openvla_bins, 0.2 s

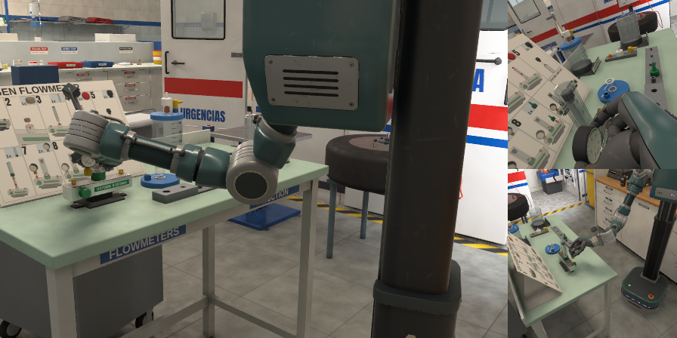R -378 -28 1163, -65 37 66, 65 -19 74, 27, tips 14 18 124, 16 75 126, 6 45 62, -10 42 56, -22 42 51. Base. Camera 395, 2 -97 -25

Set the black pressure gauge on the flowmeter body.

110 127 131 128 128 128 32 128 128 128 128 128 128 128 128 128 128 128 128 128 128 128 128 128 128
